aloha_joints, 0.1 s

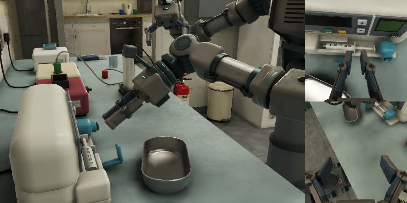R joints 48 40 -32 125 -96 81 0, 429 -71 1096, 18 71 -68, 92 -36 -13, 96. L joints 53 42 -61 110 -164 78 68, 612 213 975, 79 11 -60, 15 -99 1, 18. Torso joints 396. Base. Camera 640 830 1225, -18 -93 -33, -98 19 0
[0.924, 0.732, -1.064, 1.918, -2.867, 1.360, 1.194, 0.19, 0.841, 0.692, -0.560, 2.179, -1.681, 1.420, 0.002, 1.00, 0.396, 0.000, 0.000, 0.000]

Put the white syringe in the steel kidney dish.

[0.922, 0.731, -1.065, 1.909, -2.870, 1.351, 1.193, 0.19, 0.841, 0.692, -0.560, 2.179, -1.681, 1.420, 0.002, 1.00, 0.396, 0.000, 0.000, 0.000]
